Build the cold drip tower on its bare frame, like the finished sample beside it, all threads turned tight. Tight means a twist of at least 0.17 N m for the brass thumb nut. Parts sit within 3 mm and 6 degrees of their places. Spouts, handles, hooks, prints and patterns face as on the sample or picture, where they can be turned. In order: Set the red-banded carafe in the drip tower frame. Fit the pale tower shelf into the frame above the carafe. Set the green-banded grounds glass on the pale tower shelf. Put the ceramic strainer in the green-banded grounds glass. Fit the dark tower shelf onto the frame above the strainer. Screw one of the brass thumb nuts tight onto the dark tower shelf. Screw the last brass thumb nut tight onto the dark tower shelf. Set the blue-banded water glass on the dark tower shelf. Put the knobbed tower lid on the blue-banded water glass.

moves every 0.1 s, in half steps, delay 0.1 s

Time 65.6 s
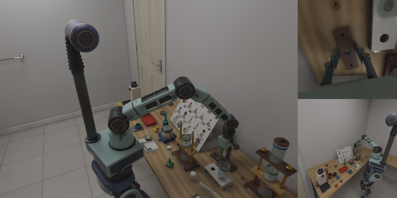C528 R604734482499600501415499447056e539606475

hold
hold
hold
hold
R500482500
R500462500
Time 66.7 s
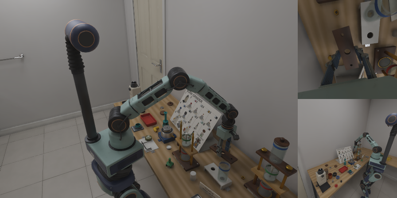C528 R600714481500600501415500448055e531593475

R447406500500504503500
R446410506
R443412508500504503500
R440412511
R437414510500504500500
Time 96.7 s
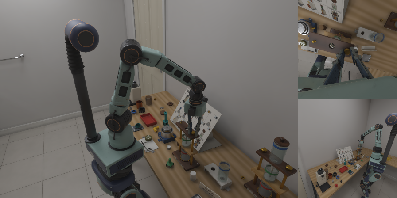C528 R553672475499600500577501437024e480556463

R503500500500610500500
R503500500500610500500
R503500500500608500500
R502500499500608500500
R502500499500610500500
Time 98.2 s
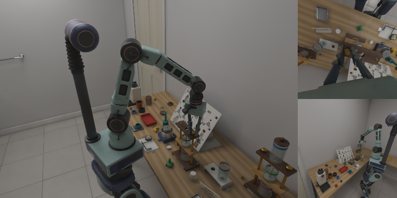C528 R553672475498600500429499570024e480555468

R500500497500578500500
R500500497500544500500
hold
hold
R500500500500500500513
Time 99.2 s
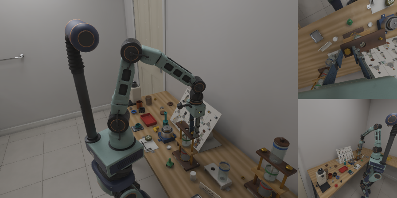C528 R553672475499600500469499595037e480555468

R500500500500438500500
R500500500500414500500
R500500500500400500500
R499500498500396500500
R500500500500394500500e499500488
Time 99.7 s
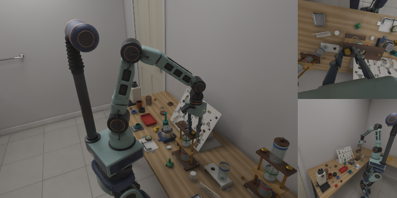C528 R553672475499600500420499559037e480555468

R500500500500392500500
R500500500500394500500
R498500501500408500500
R500500500500424500476
R500500500500456500500
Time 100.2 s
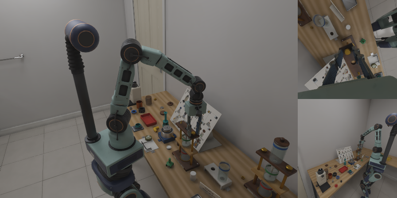C528 R553672475499600500406499467037e480556466

hold
R500500500
hold
hold
hold
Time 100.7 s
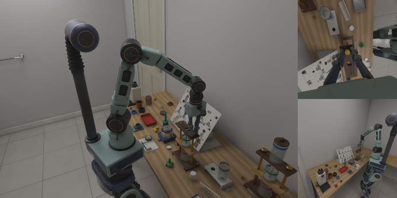C528 R553672475499600500414499449024e480556466

hold
R500500500500520500500
R500500500500542500500
R500500500500558500500
R500500500500568500500
R501500502500562500500
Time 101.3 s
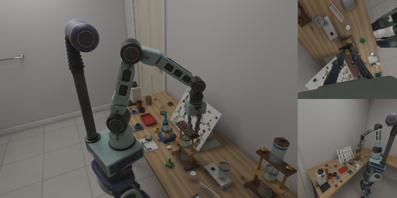C528 R553672475499600500402499481024e480556466

R501500502500554500500
R501500502500554500500
R501500502500560500500
R503500500500562500500
R503500500500562500500
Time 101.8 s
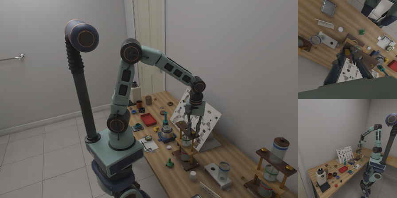C528 R553672475498600500407499537024e480556467

R503500500500564500500
R499500498500480500500
R499500498
hold
hold
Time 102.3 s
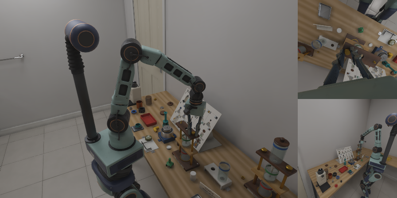C528 R553672475498600500410499544024e480556468

hold
R500500500500514500500
R500500500500528500500
R500500500500524500500
hold
hold
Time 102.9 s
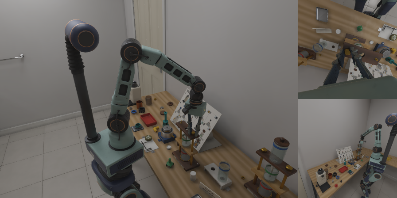C528 R553672475498600500417499555024e480556468

R500500500500502500512
hold
hold
R500500500500500500500
R500498500
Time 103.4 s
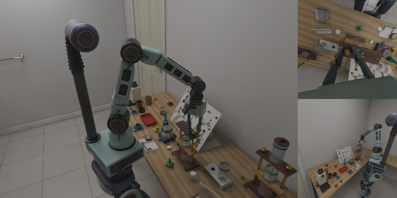C528 R553672475498600500417499556036e480556468

R500482500
R501466502
R501460504500496500500
R500464510500490500500
R499476521500482500500
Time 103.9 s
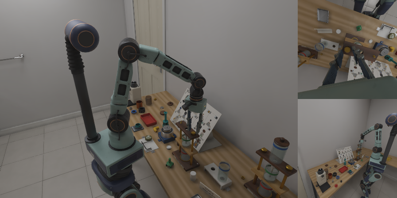C528 R553666475498600500416499555036e477555468

R499486531500474500506
R499492538500466500500
R497494542500462500500
R497498545500460500500
R498498544500460500500
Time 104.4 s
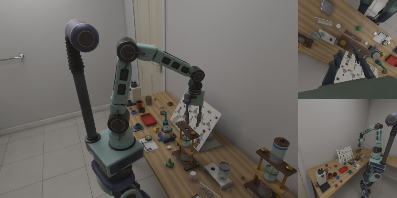C528 R553662484499600500405499531042e475554469

R500498546500458500500
R497498545500460500500
R498500544500462500500
R499500541500466500500
R499500528501474502500
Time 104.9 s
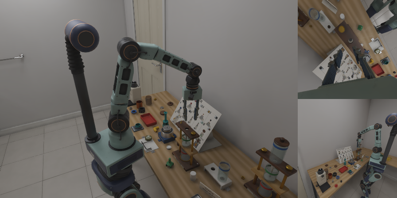C528 R552662497499600499401499489042e478555472

R499498518501482502500
R499498508502492499500
R500500503
R500500500500500500500
hold
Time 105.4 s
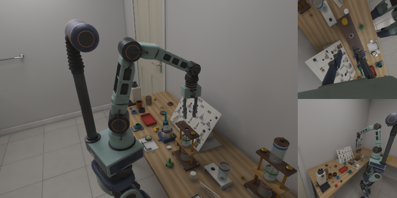C528 R552661501499600499402499478042e478555472

hold
B500502500
B501505500
B502508500
B503512500
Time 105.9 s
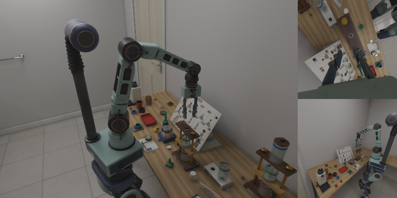C528 R552661502499600499402499478042e477555474

B503515500
B503519500
B504522500
B505524500
B506527500
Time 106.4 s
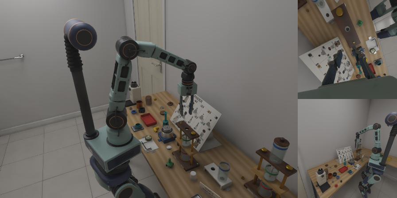C528 R548661510499600499402499478042e474555481

B506529500
B506531500
B506533500
B507535500
B507536500
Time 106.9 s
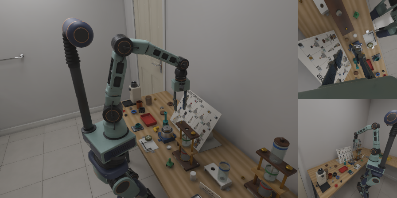C528 R540661525499600499402499478042e466555496

B507537500
B507538500
B508538500
B508538500
B508538500
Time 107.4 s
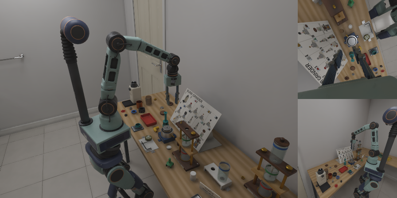C528 R530661543499600499402499478042e456555514

B507538500
B507537501
B507535501
B507534500
B506532499
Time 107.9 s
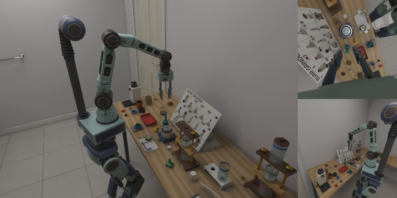C528 R520661562499600499402499478042e446555533

B506530500
B506528500
B505525500
B504523500
B504520500
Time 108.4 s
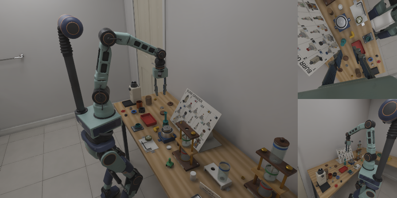C528 R513661577499600499402499478042e439555548

B503517500
B503513500
B502510500
B501506500
B500503500
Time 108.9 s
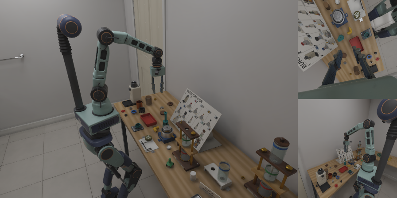C528 R509661585499600499402499478042e435555556

hold
hold
hold
R499508516500486500500
R499516536500468500500
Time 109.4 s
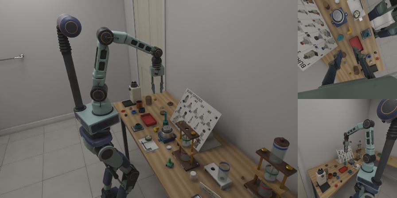C528 R508662585499600499403499477042e434555556

R498526560500448500500
R495536579500432500500
R495542592500420500500
R496542596500414500500
R496542596502414499500
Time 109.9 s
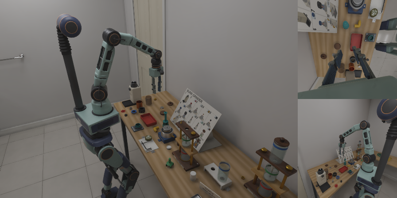C528 R507672608499600498440498420042e446560563

R496544596503414500500
R495546599503412500500e563538533
R497544598502414499500e561542534
R496542596502414499500
R494544598502412499500
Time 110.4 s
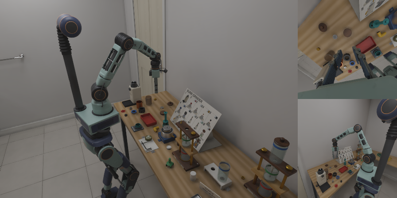C528 R507683632499600499511499401042e459568570

R496544596502414499500
R497546598500414500500
R496546596500416500500
R496548596503414500500
R494550595503414500500e534580557
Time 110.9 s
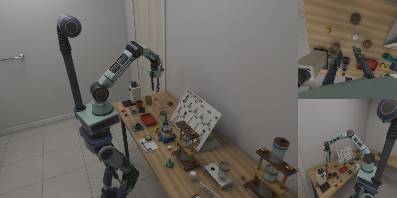C528 R505695659499600498581500441042e473585586

R496552594502414499500e526586561
R496554594502418499500
R495556589502422499500
R497564572502434499500
R498568554502450499500
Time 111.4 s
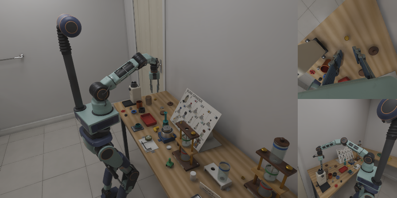C528 R504710684498600498599502514042e478610604

R500558530503472498500
R501542514503490498500
R502520503
hold
hold
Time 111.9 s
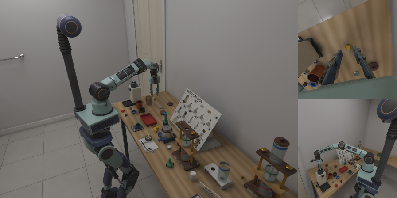C528 R504722690499600499595501532042e477623612

hold
R504514502
R507530502501500502500
R504542502
R503542500
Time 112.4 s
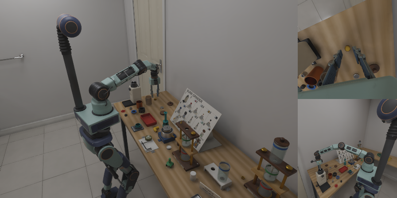C528 R505726690499600500595501532042e477625613

R500534500
R500524500
hold
R500502500
R500500500500498500471
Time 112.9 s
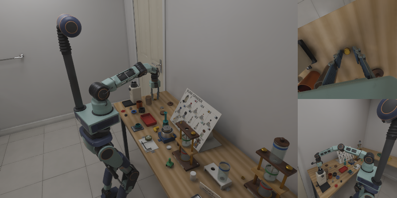C528 R505733690499600500595501532042e477630614

hold
hold
hold
hold
hold
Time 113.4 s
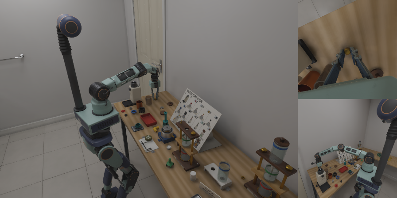C528 R505733690498600500594501533024e477630614

hold
hold
R500482500
R500462500
R503440490e507460482
R505430476498496501500e513450467
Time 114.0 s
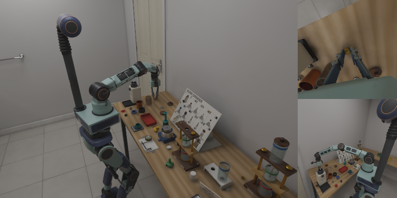C528 R505729690499600500594501533024e477628613

R511426452498492501500e520432447
R514430429498488501500e523422432
R516442412498486501500e525426418
R518450405498484501500
R520456401500482503500
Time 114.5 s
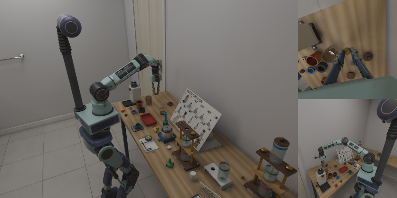C528 R508711675499600500591501541024e483609597

R521460399500482503500
R521462399498482501500
R519460400498482501500
R519460400498482501500
R521462399498484501500e491464416
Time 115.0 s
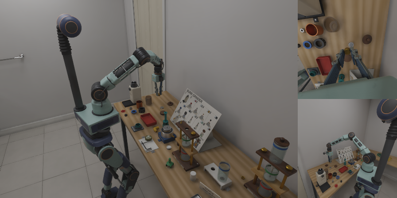C528 R513699648499600500583501556024e484592573

R521462399498484501500e488468416
R521464399498482501500
R520464401498482501500
R521464399498482501500
R521464399498482501500
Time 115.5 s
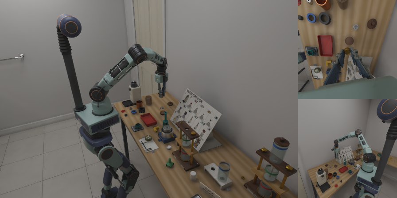C528 R519688620499600500573501569024e479582551

R521464399498482501500
R521466399500484500500e469484430
R519468400500484500500e469488433
R521468399498482501500e467490440
R521466399498482501500e468494444
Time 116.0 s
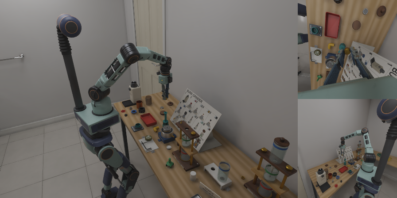C528 R524679592499600501560500580024e470576531

R519468400498482501500
R521468399498482501500
R522468397500482500500
R520470397500482500500
R520472397497484500500
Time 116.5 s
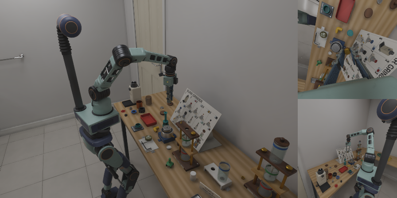C528 R530669564498600501545500589024e461575516

R522472400497484500500e481512459
R521470399500482500500
R521472396500482500500
R521472396498482501500
R521474396498482501500
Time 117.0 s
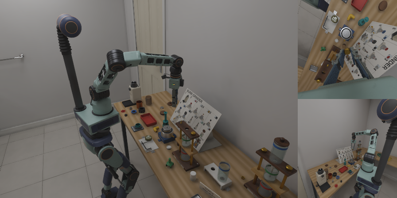C528 R536661535499600501530500596024e455578505

R521480396497482500500
R521488399499482498500
R517506417500486500500e505530471
R513524437498490501500e508530474
R508534464497492500500
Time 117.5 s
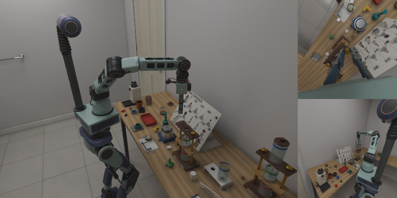C528 R541658508498600501514499599024e455585497

R503534485
R500520497
R500506500
hold
hold
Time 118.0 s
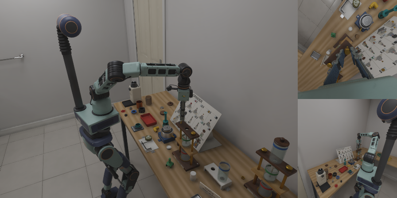C528 R542664503498600500510500599024e456588494

R498510501
R496518501502500499500
R496524501
R498524501
R501522502
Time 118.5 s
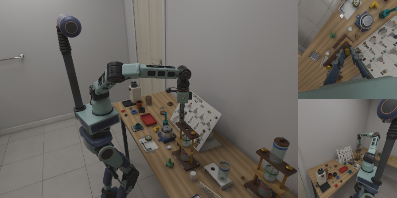C528 R541668503499600500510500599024e455589493

R500514500
R500506500
hold
hold
R502500499500532500500
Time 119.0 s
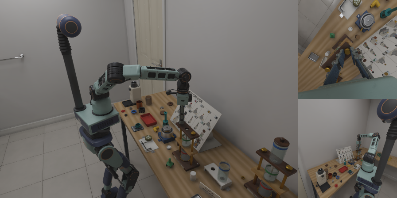C528 R541671503499600500510500599024e456590492

R502500499500566500500
R500500500500590500500e498482517
R500502500499602498500
R500502500500606500500
R500500500500608500500
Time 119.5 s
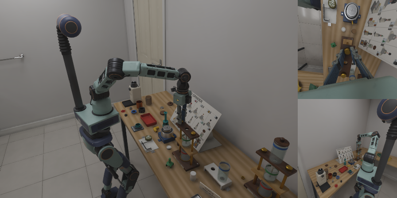C528 R541671503499600501580500559024e456584498

R500500500500608500500e501480524
R501500502500608500500
R501500502500608500500
R501500502500608500500
R501502502500608500500e505484526
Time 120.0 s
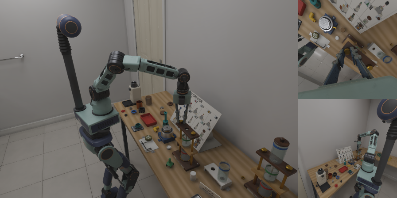C528 R541671503499600501596501471024e456580504

R501502502498608501500
R501502502498608501500
R501502502500608500500e505488526
R501502502500608500500
R503502500500610500500
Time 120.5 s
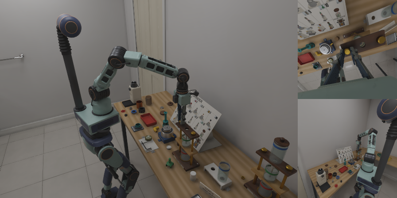C528 R541671503499600501524501403024e458575512

R503502500500608500500
R503500500500608500500e507492522
R503500500500608500500
R503502500500608500500
R503500500500608500500
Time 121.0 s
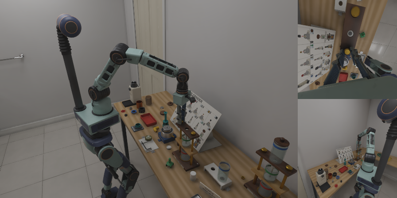C528 R541671504499600501429500430024e460573519

R503500500500608500500e507498520
R503502500500610500500
R503502500500608500500
R503502500498608501500
R503502500498608501500e509498518
